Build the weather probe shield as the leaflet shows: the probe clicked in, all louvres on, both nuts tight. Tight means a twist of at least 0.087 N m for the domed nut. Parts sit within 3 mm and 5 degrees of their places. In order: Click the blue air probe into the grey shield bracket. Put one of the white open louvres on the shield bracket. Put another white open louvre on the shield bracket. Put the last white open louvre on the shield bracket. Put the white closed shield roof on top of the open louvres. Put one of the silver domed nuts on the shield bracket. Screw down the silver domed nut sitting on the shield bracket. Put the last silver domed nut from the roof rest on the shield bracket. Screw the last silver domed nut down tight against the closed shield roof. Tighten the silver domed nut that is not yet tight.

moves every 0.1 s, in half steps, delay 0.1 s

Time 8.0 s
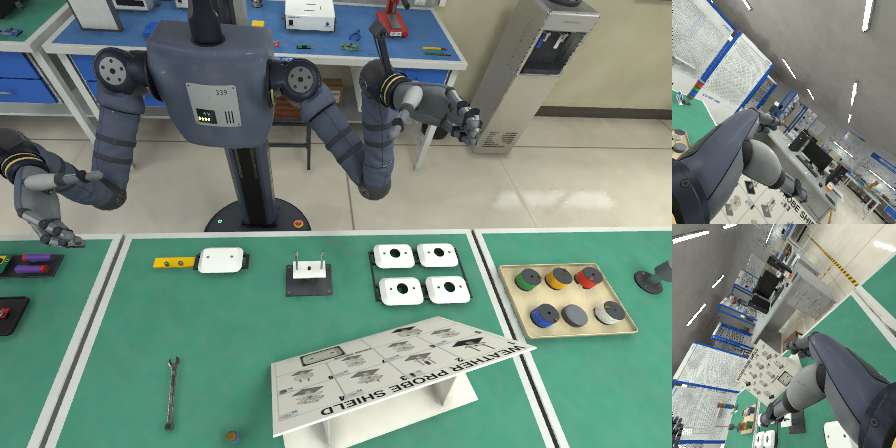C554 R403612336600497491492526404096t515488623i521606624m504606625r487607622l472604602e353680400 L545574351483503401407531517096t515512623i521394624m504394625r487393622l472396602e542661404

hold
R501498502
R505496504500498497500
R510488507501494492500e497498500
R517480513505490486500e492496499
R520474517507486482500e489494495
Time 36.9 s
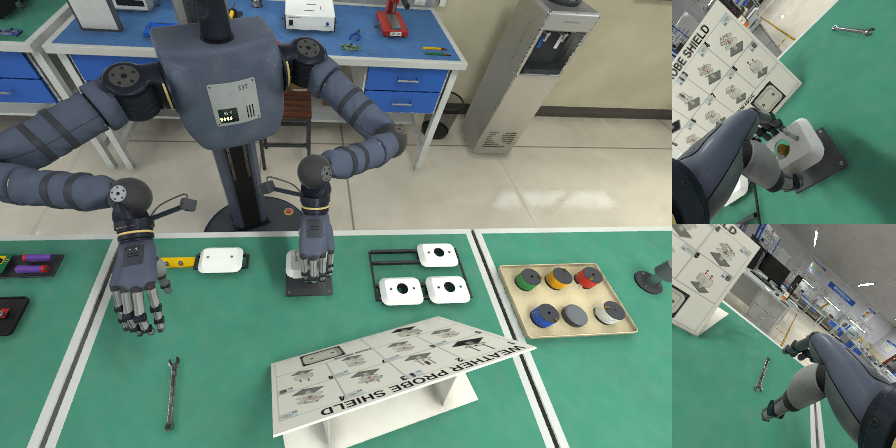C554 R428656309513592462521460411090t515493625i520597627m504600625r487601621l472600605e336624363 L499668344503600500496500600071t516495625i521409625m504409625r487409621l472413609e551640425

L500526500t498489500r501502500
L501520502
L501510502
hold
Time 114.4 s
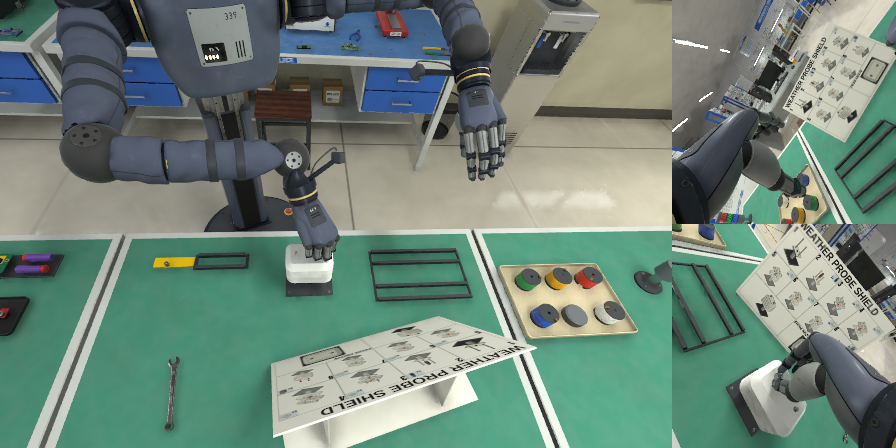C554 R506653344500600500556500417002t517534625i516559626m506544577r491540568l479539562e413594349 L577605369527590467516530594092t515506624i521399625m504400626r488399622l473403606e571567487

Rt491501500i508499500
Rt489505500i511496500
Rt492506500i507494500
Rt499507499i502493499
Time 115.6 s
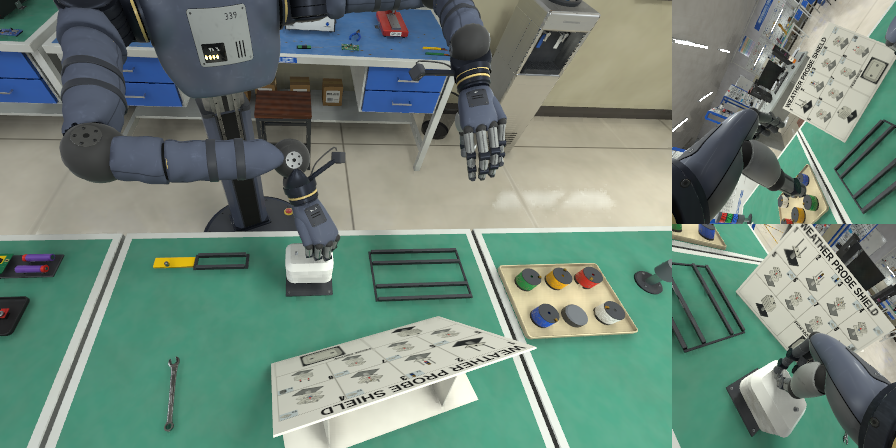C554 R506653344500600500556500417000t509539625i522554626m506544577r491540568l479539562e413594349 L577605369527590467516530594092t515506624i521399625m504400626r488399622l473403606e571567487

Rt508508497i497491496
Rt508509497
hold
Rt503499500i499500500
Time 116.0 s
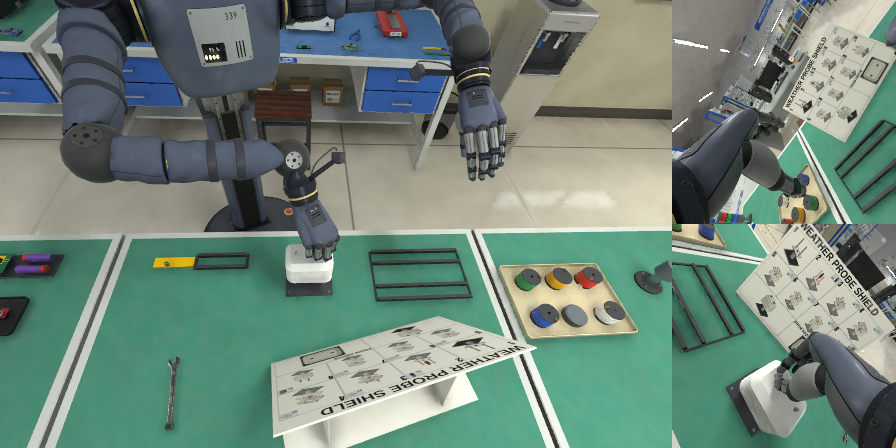C554 R506653344500600500556500417000t514536625i516556626m506544577r491540568l479539562e413594349 L577605369527590467516530594092t515506624i521399625m504400626r488399622l473403606e571567487

Rt502496500i500504500
Rt501495500i500504500
Rt497497500i501503500
Rt492500500i506500500
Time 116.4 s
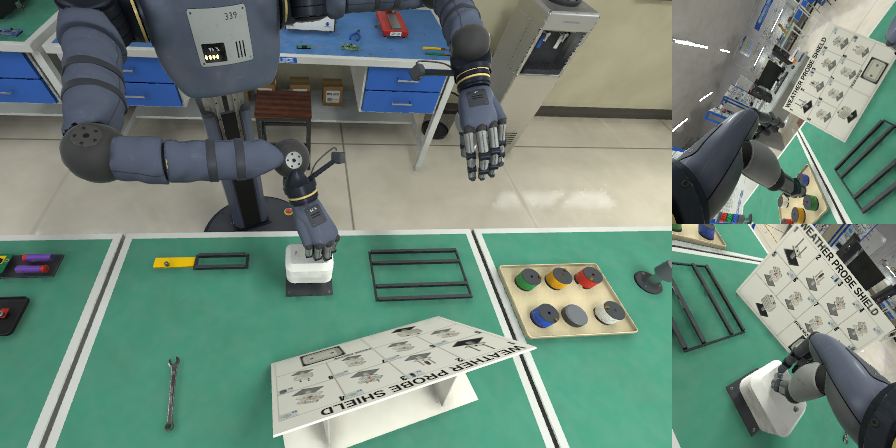C554 R506653344500600500556500417004t517533625i516560626m506544577r491540568l479539562e413594349 L577605369527590467516530594092t515506624i521399625m504400626r488399622l473403606e571567487

Rt489504500i510497500
R500500500t490506500i510495500
Rt496506499i504494499
Rt503508499i498492498
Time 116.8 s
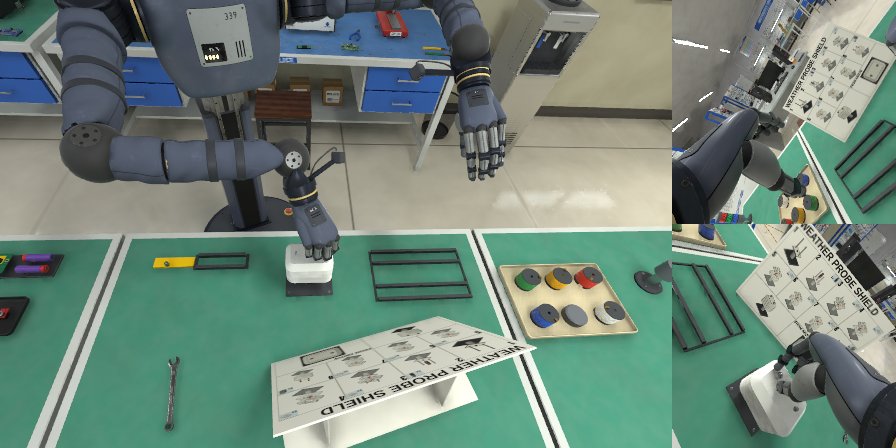C554 R506653344500600500556500417001t506535625i526558626m506544577r491540568l479539562e413594349 L577605369527590467516530594092t515506624i521399625m504400626r488399622l473403606e571567487

Rt508509498i495490497
Rt509506500i496493499
hold
Rt508505499i497494498
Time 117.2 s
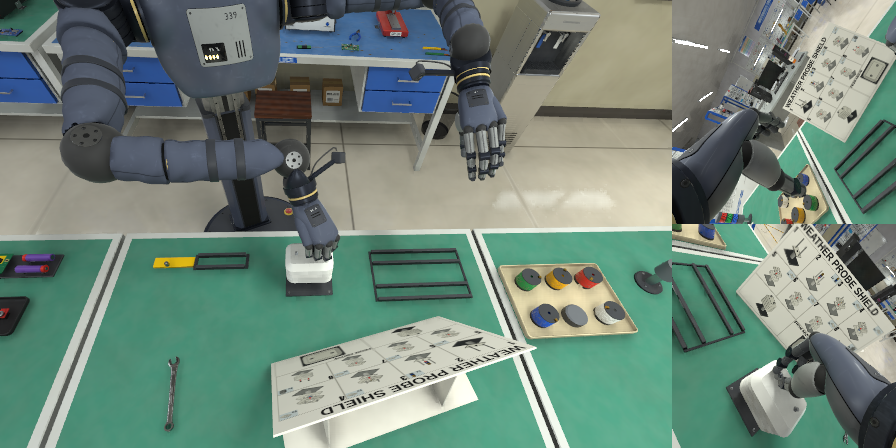C554 R506653344500600500556500417000t508540624i524553626m506544577r491540568l479539562e413594349 L577605369527590467516530594092t515506624i521399625m504400626r488399622l473403606e571567487

Ri497493497
Rt508506497i496493496
Rt508507497i496492496
Rt509508497
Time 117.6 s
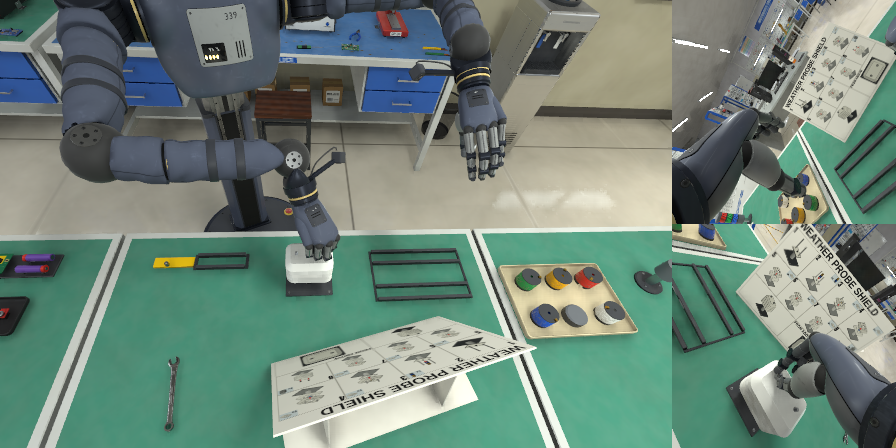C554 R506653344500600500556500417000t509539625i522554626m506544577r491540568l479539562e413594349 L577605369527590467516530594092t515506624i521399625m504400626r488399622l473403606e571567487

Ri498491497
Rt507510497
Rt503500500i498500500
Rt502497500i499502500
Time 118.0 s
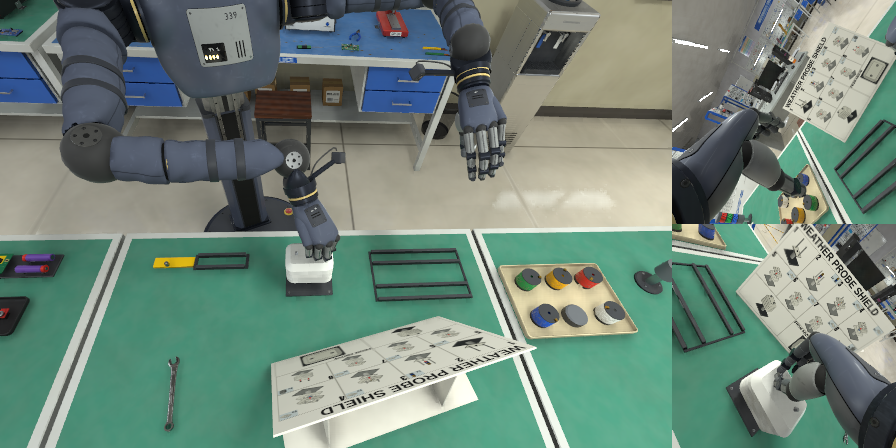C554 R506653344500600500556500417000t515537625i516557626m506544577r491540568l479539562e413594349 L577605369527590467516530594092t515506624i521399625m504400626r488399622l473403606e571567487

Rt502495500i500504500
Rt499496499i500503499
Rt494498500i504501500
Rt490502500i509498500
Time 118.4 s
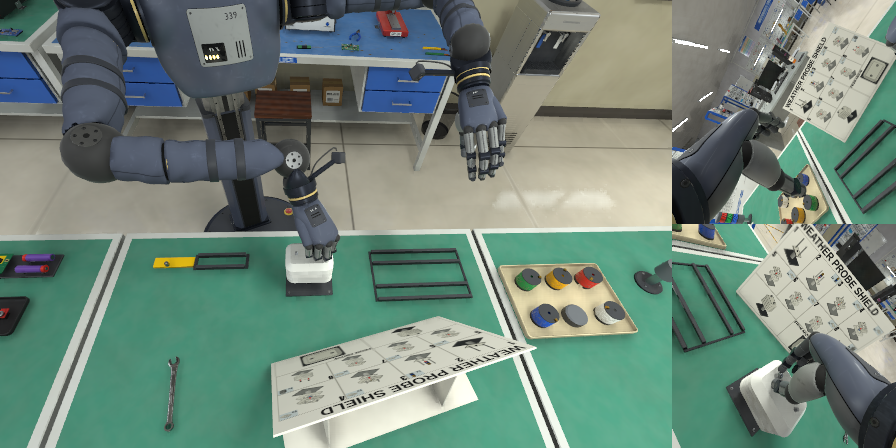C554 R506653344500600500556500417004t517533625i516560626m506544577r491540568l479539562e413594349 L577605369527590467516530594092t515506624i521399625m504400626r488399622l473403606e571567487

Rt489505500i510495500
Rt493507500i506494500
Rt500508500i500493499
Rt506509499i496491498
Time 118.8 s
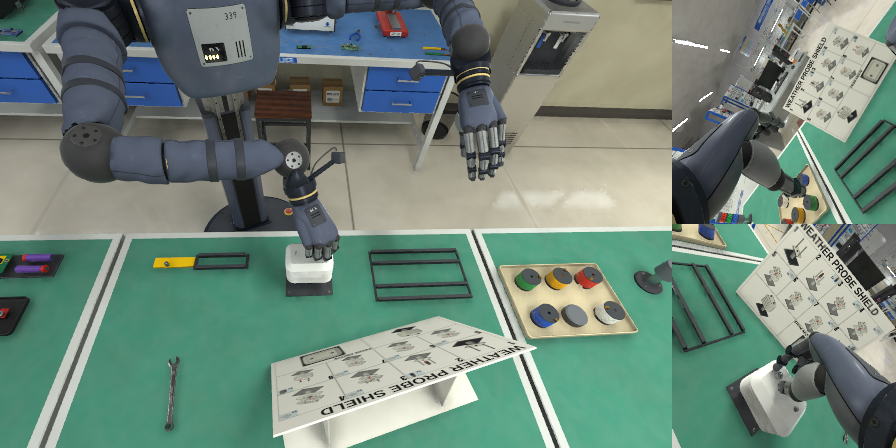C554 R506653344500600500556500417001t506535625i526557626m506544577r491540568l479539562e413594349 L577605369527590467516530594092t515506624i521399625m504400626r488399622l473403606e571567487

Rt509509498i495490497
Rt508504499i496494498
Rt508504499
Rt508505499
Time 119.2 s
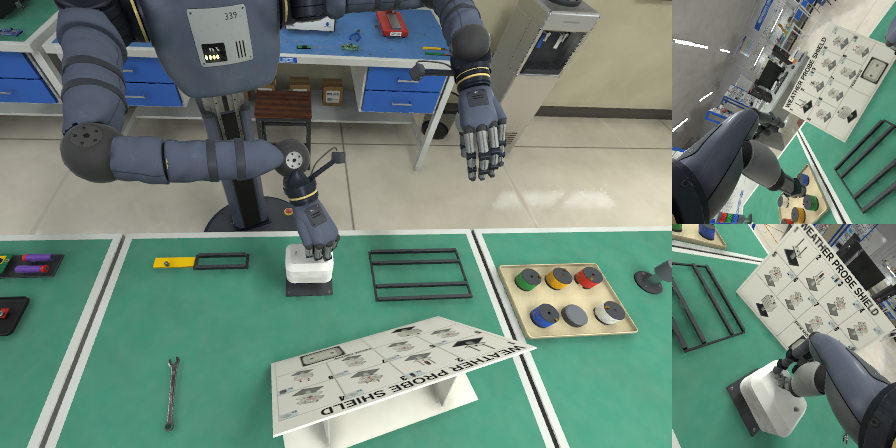C554 R506653344500600500556500417000t508540624i523553626m506544577r491540568l479539562e413594349 L577605369527590467516530594092t515506624i521399625m504400626r488399622l473403606e571567487

Rt508506498i497493497
Rt509507497
Ri497492496
Rt508509497i498491496
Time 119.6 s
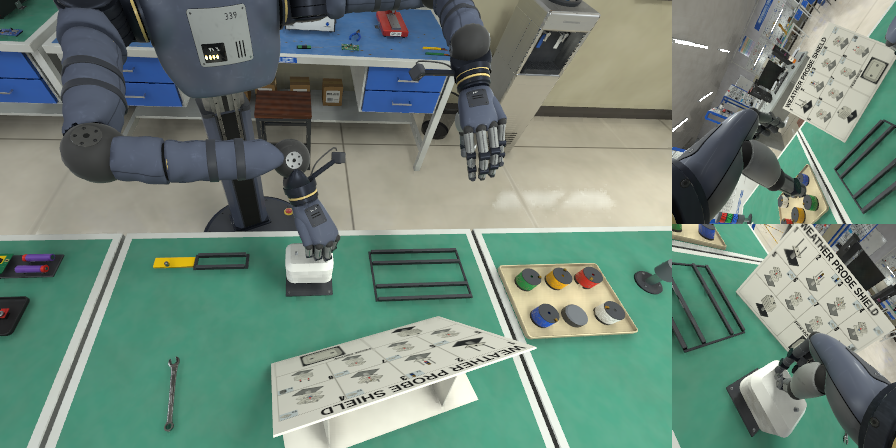C554 R506653344500600500556500417000t511538625i520556627m506544577r491540568l479539562e413594349 L577605369527590467516530594092t515506624i521399625m504400626r488399622l473403606e571567487

hold
Rt506510497i500490497
Rt503499500i499501500
Rt502495500i499504500
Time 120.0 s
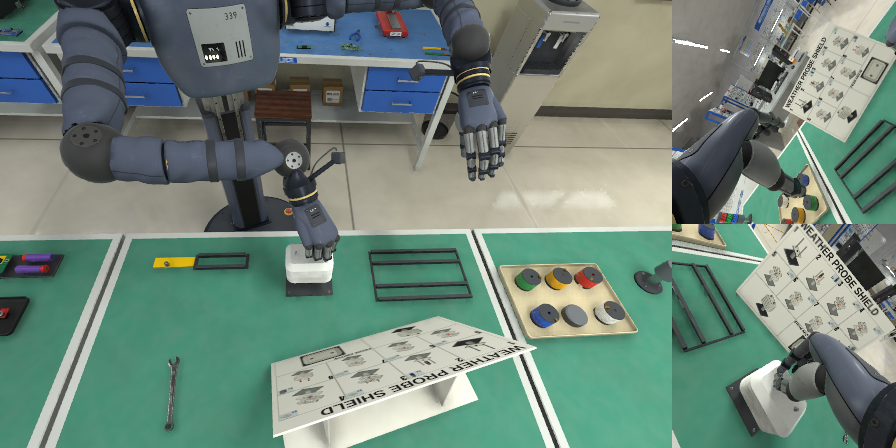C554 R506653344500600500556500417000t515537625i517557626m506544577r491540568l479539562e413594349 L577605369527590467516530594092t515506624i521399625m504400626r488399622l473403606e571567487

hold
Rt496497500i502502500
Rt492500500i507500500
Rt489504500i510496500
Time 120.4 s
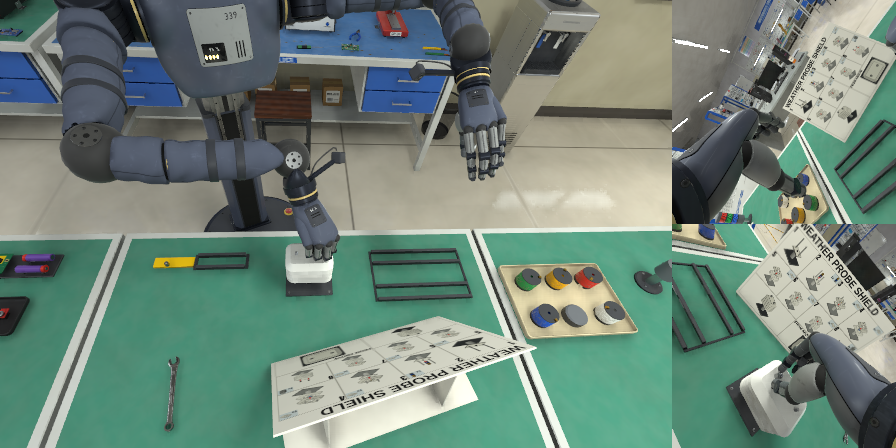C554 R506653344500600500556500417005t516532625i516560626m506544577r491540568l479539562e413594349 L577605369527590467516530594092t515506624i521399625m504400626r488399622l473403606e571567487

Rt491506500i509495500
Rt497507499i503494499
Rt504508499i497492498
Rt508509498i495490497
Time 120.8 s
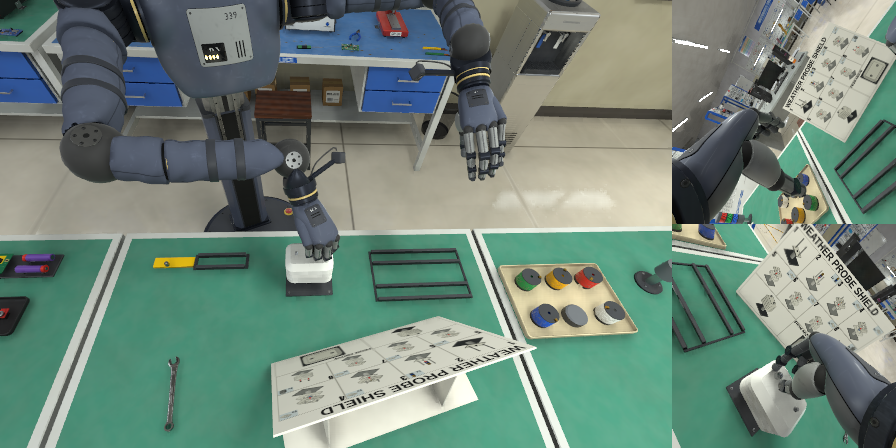C554 R506653344500600500556500417000t505537625i527556626m506544577r491540568l479539562e413594349 L577605369527590467516530594092t515506624i521399625m504400626r488399622l473403606e571567487

Rt509505499i496493498
hold
Rt508505499i497494498
Ri497493497
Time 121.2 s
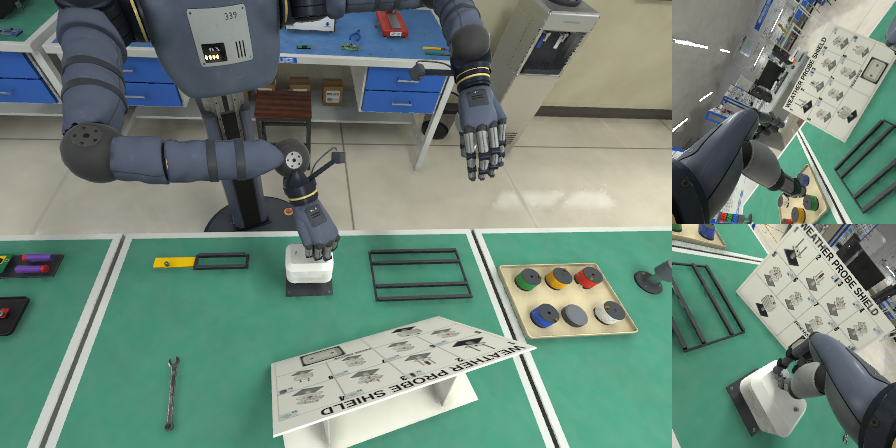C554 R506653344500600500556500417000t509539624i523553626m506544577r491540568l479539562e413594349 L577605369527590467516530594092t515506624i521399625m504400626r488399622l473403606e571567487

Rt508507498i496493497
hold
Rt508508497i496491497
Rt508509497
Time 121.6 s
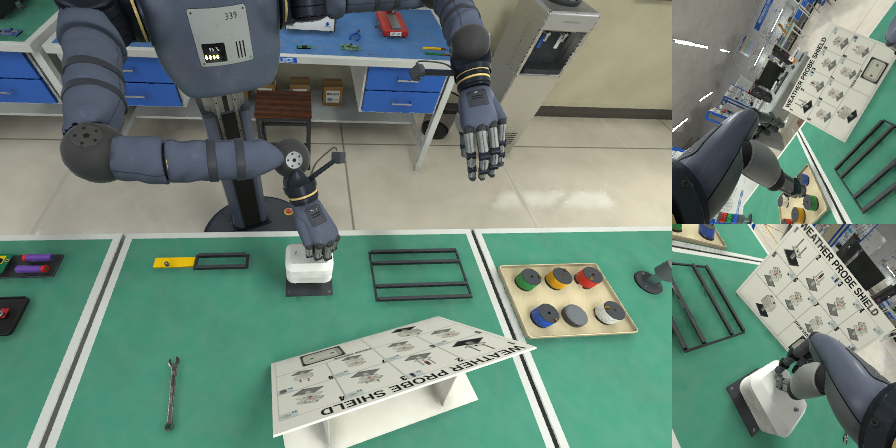C554 R506653344500600500556500417000t511538625i520556626m506544577r491540568l479539562e413594349 L577605369527590467516530594092t515506624i521399625m504400626r488399622l473403606e571567487

hold
Rt503500500i500500499
Rt502497500i500503500
Rt501495500i499504500
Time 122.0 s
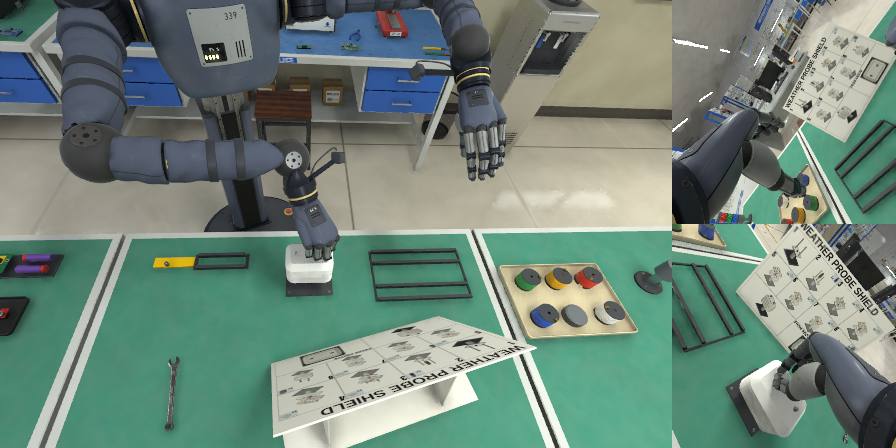C554 R506653344500600500556500417000t516536625i516557627m506544577r491540568l479539562e413594349 L577605369527590467516530594092t515506624i521399625m504400626r488399622l473403606e571567487

Rt499496500i501503500
Rt493499499i505501499
R500500500t489503499i509497499
Rt489505500i510495500
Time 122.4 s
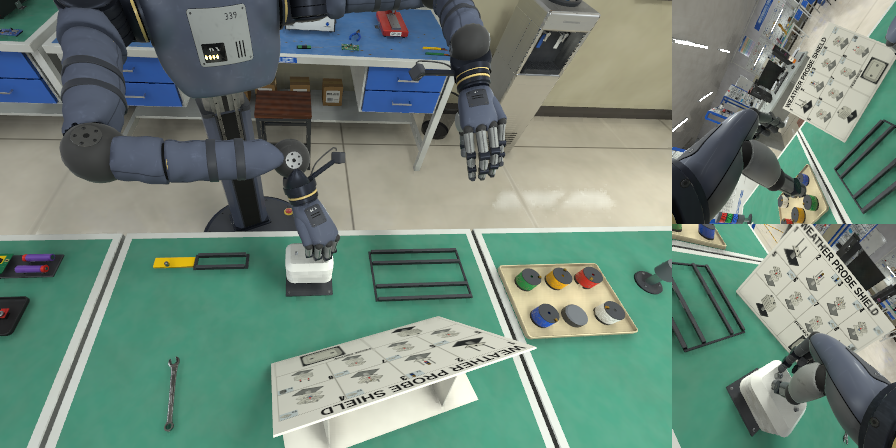C554 R506653344500600500556500417006t515532625i517561626m506544577r491540568l479539562e413594349 L577605369527590467516530594092t515506624i521399625m504400626r488399622l473403606e571567487

Rt495506500i506494500
Rt502508500i500493499
Rt507510499i495490498
Rt508509498i495491497
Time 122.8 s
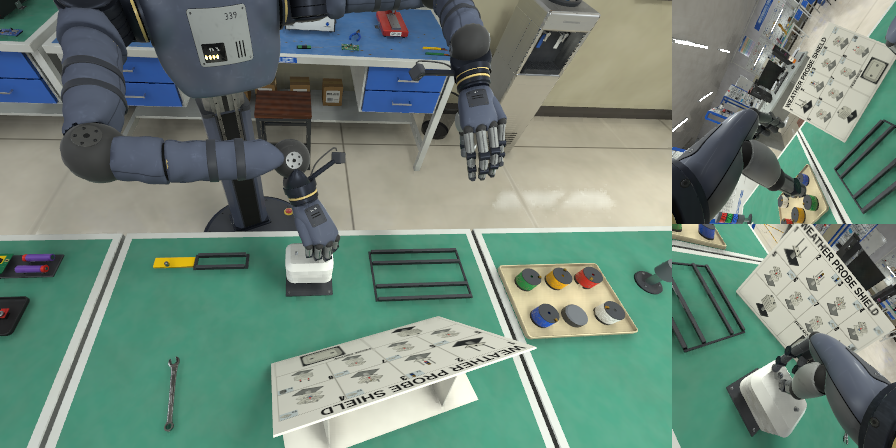C554 R506653344500600500556500417000t506539624i526554626m506544577r491540568l479539562e413594349 L577605369527590467516530594092t515506624i521399625m504400626r488399622l473403606e571567487

Rt508505499i496494498
hold
Rt508505499
Rt509506498i497493497
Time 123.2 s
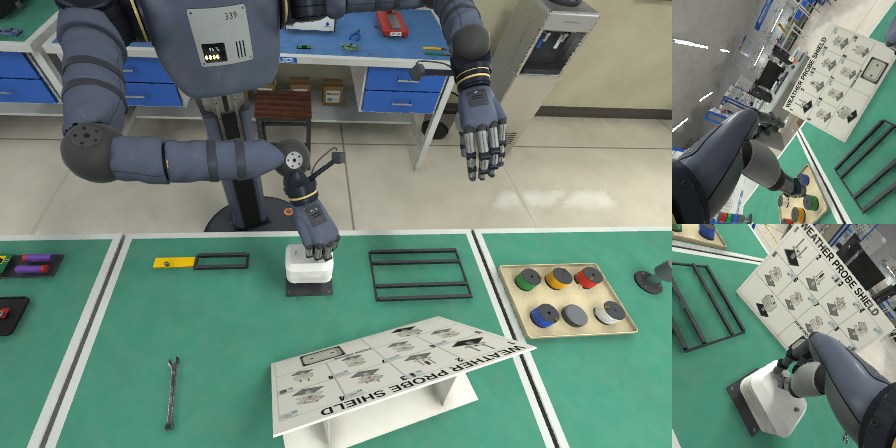C554 R506653344500600500556500417000t508539625i522553626m506544577r491540568l479539562e413594349 L577605369527590467516530594092t515506624i521399625m504400626r488399622l473403606e571567487

Ri497493497
Rt509508497i496492496
Rt508509497
hold
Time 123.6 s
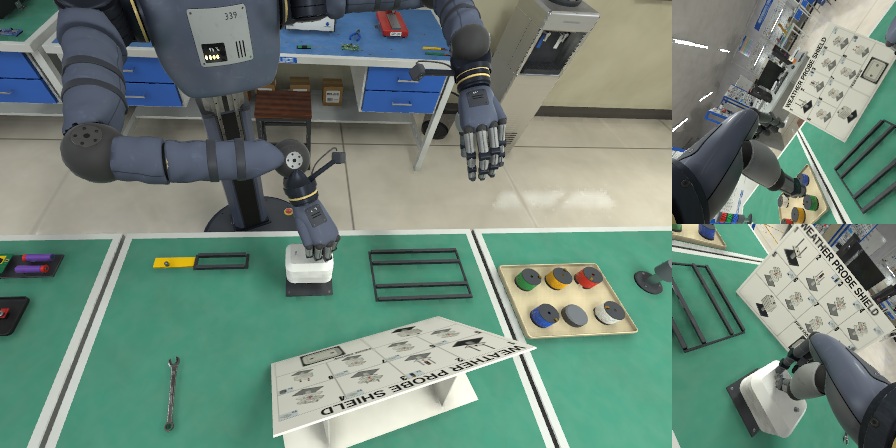C554 R506653344500600500556500417000t512537625i519556626m506544577r491540568l479539562e413594349 L577605369527590467516530594092t515506624i521399625m504400626r488399622l473403606e571567487

Ri501490497
Rt503498499i500502500
Rt502495500i499504500
Rt501495500i499504500
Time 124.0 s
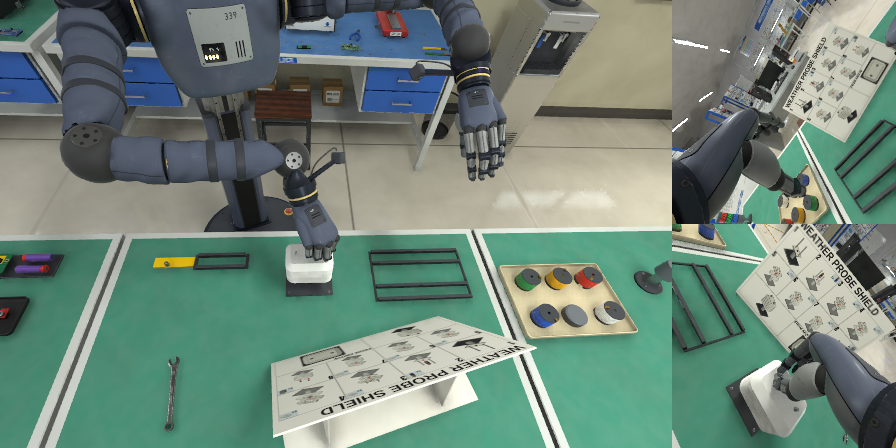C554 R506653344500600500556500417000t516536625i516557626m506544577r491540568l479539562e413594349 L577605369527590467516530594092t515506624i521399625m504400626r488399622l473403606e571567487

Rt496497500i503502500
Rt491501500i508499500
Rt488505500i510496500
Rt491507500i507494500
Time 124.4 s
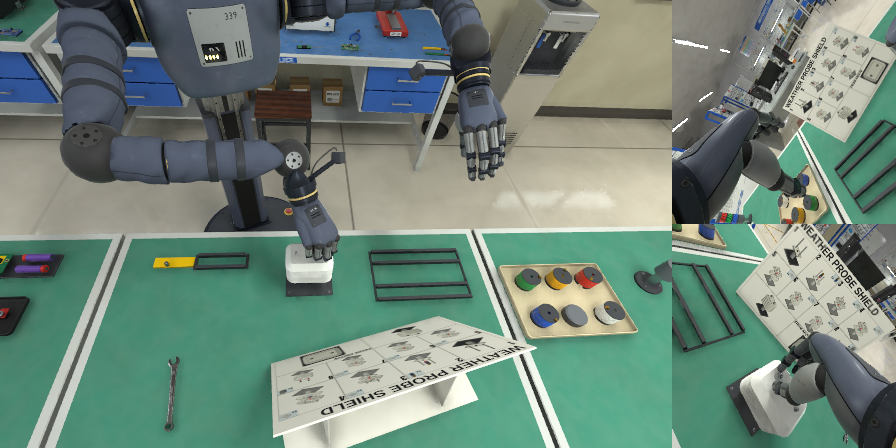C554 R506653344500600500556500417006t513532625i520560626m506544577r491540568l479539562e413594349 L577605369527590467516530594092t515506624i521399625m504400626r488399622l473403606e571567487

Rt499507499i502493499
Rt506509499i497491498
Rt508509498i495490497
Rt508505499i496494498
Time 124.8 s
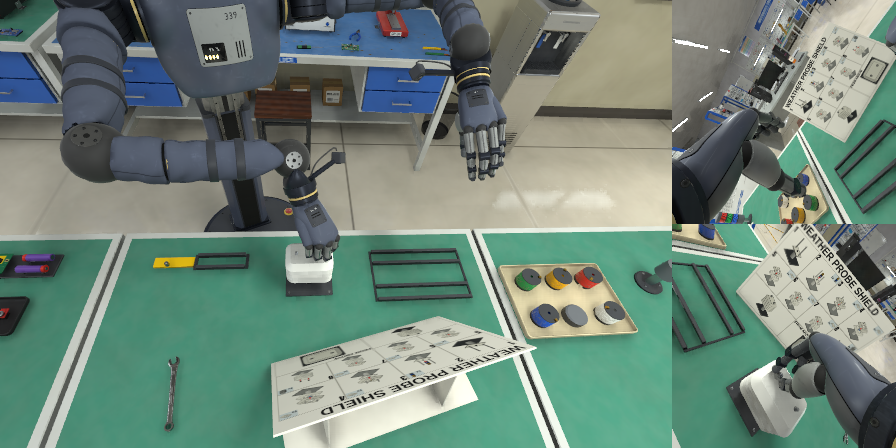C554 R506653344500600500556500417000t507540624i525553626m506544577r491540568l479539562e413594349 L577605369527590467516530594092t515506624i521399625m504400626r488399622l473403606e571567487

hold
Rt508505499i497494498
Rt508506498i497494497
Rt509507498i497493497
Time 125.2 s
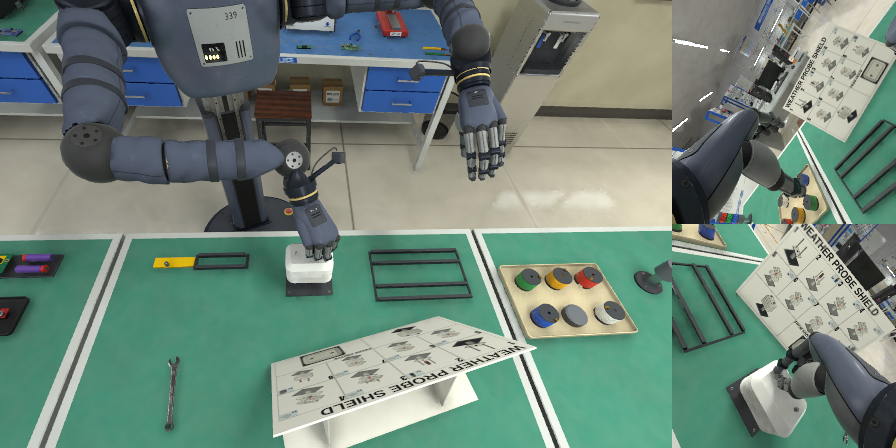C554 R506653344500600500556500417000t509539624i522554626m506544577r491540568l479539562e413594349 L577605369527590467516530594092t515506624i521399625m504400626r488399622l473403606e571567487

Rt508508497i497492496
Rt508509497i497491497
hold
Rt507510497
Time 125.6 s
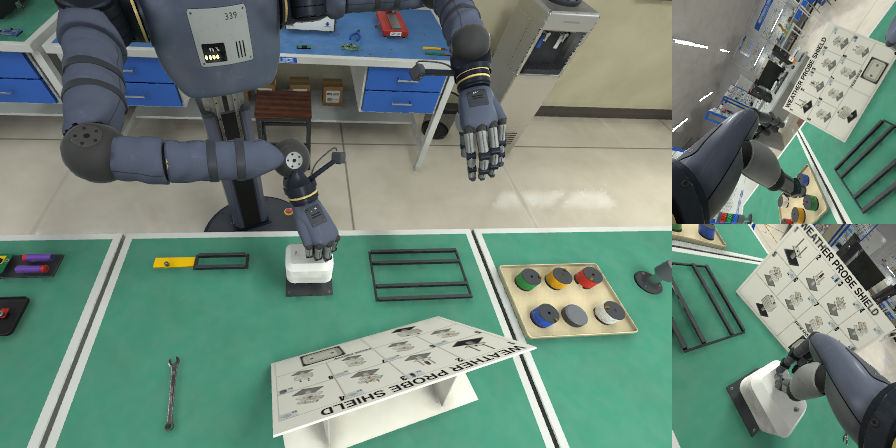C554 R506653344500600500556500417000t513537625i518556626m506544577r491540568l479539562e413594349 L577605369527590467516530594092t515506624i521399625m504400626r488399622l473403606e571567487

Rt503499500i499500500
Rt502496500i499503500
Rt501495499i500504499
Rt498497499i502503499
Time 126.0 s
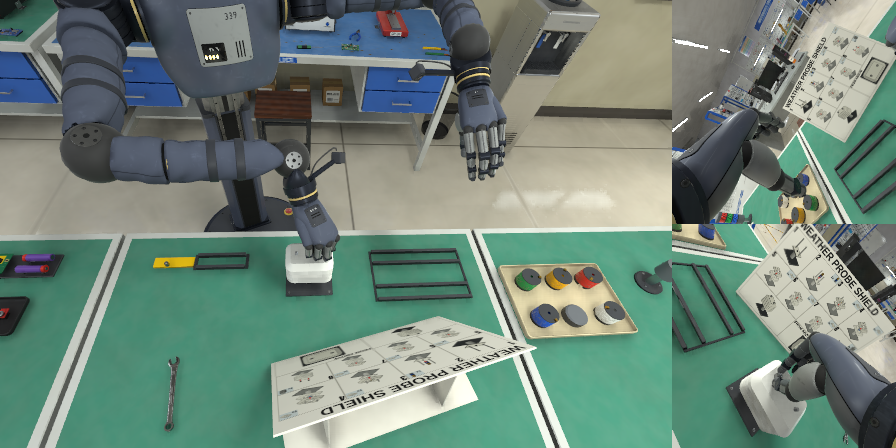C554 R506653344500600500556500417002t517535625i516558627m506544577r491540568l479539562e413594349 L577605369527590467516530594092t515506624i521399625m504400626r488399622l473403606e571567487

Rt492499500i506501500
Rt489503500i510497500
Rt489506500i509495500
Rt496507500i504494499
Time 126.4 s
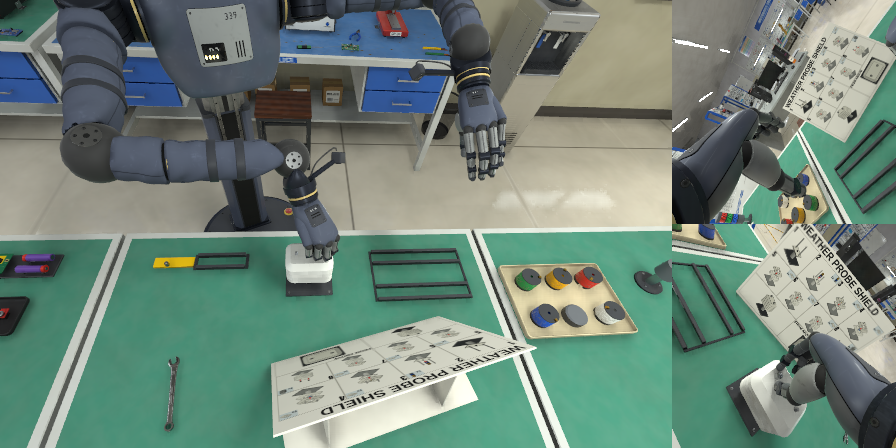C554 R506653344500600500556500417005t510532624i522560626m506544577r491540568l479539562e413594349 L577605369527590467516530594092t515506624i521399625m504400626r488399622l473403606e571567487

Rt503508500i498492499
Rt508509499i495490498
Rt509506499
Ri497494498
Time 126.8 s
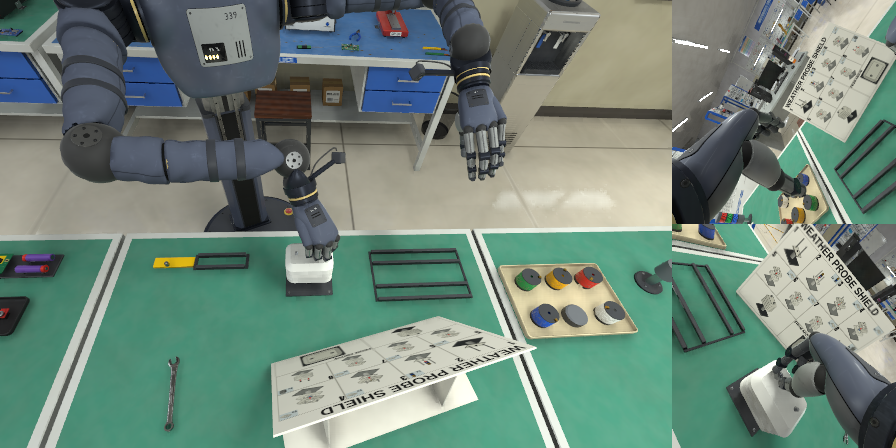C554 R506653344500600500556500417000t507540624i524553626m506544577r491540568l479539562e413594349 L577605369527590467516530594092t515506624i521399625m504400626r488399622l473403606e571567487

Rt508505499
Ri497494497
Rt508506498i496493497
Rt509507497
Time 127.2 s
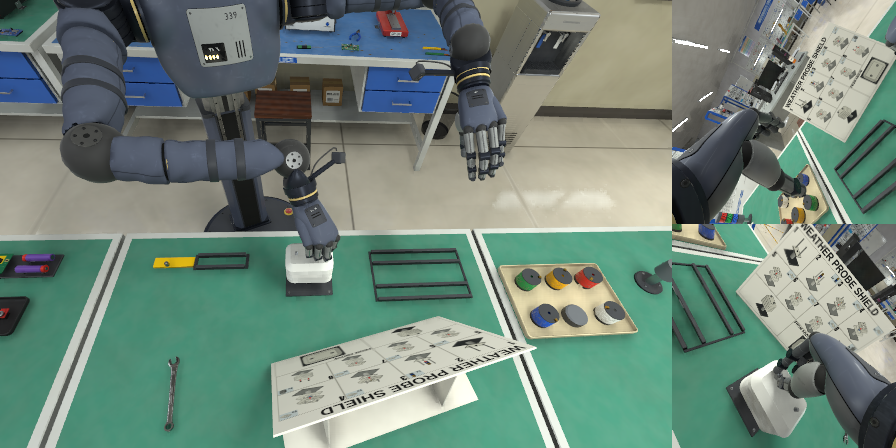C554 R506653344500600500556500417000t509539625i523554626m506544577r491540568l479539562e413594349 L577605369527590467516530594092t515506624i521399625m504400626r488399622l473403606e571567487

Ri497492497
Rt508509497
Ri499490497
R498500501t503500500i498500500
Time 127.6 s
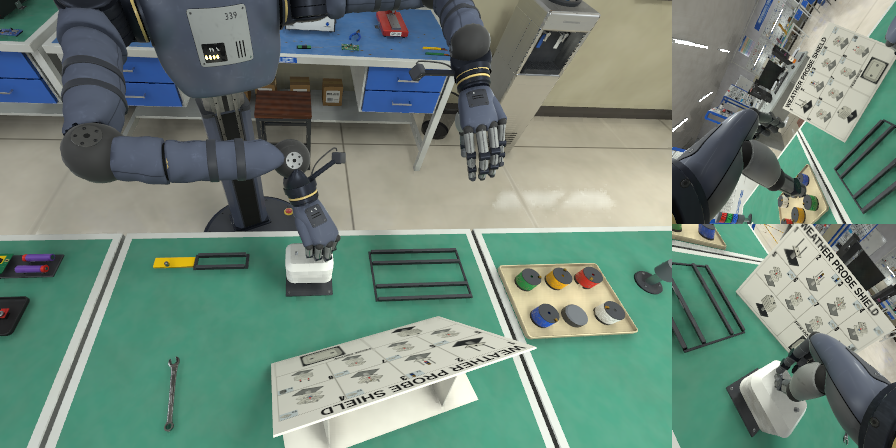C554 R506653344500600500556500417000t513536625i518556626m506544577r491540568l479539562e413594349 L577605369527590467516530594092t515506624i521399625m504400626r488399622l473403606e571567487

Rt503497500i499502500
Rt502495499i499504499
Rt500496500i500503499
Rt494498500i504502499
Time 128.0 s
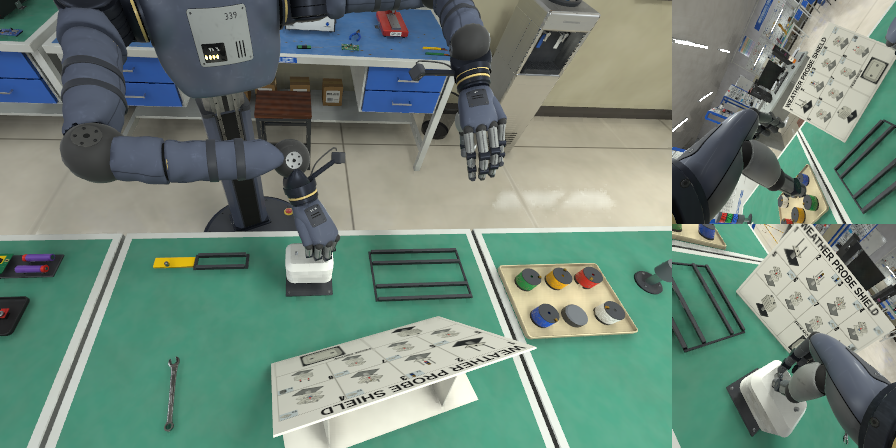C554 R506653344500600500556500417003t517534624i516559626m506544577r491540568l479539562e413594349 L577605369527590467516530594092t515506624i521399625m504400626r488399622l473403606e571567487

Rt490502500i509498500
Rt489505500i510495500
Rt493507500i506494500
Rt500508500i500493499
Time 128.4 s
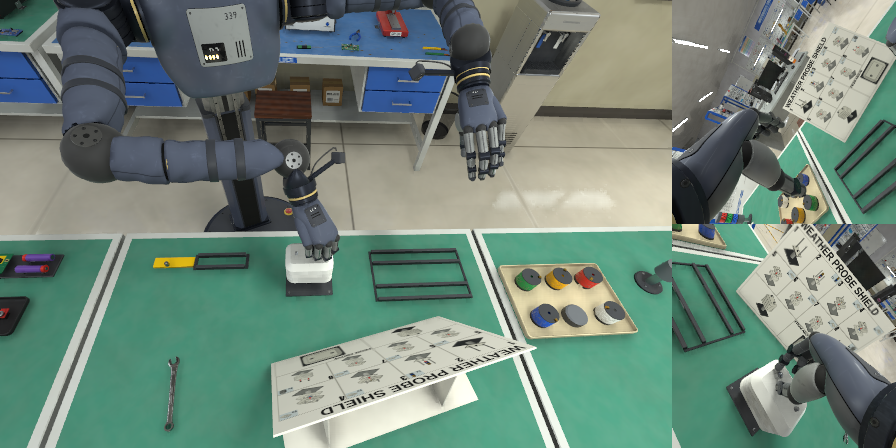C554 R506653344500600500556500417003t507534625i524558626m506544577r491540568l479539562e413594349 L577605369527590467516530594092t515506624i521399625m504400626r488399622l473403606e571567487

Rt506509499i496491498
Rt508509498i495490497
Rt508505499i496494498
Rt508504499
